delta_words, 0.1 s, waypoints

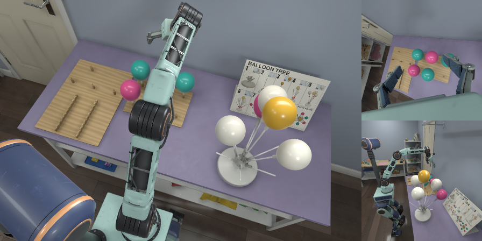R -24 755 791, -26 83 50, 96 19 19, 124. Base. Camera 1225, 4 87 49, 100 -5 0

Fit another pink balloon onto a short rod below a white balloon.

R right 0 tipaway 0 B500514500
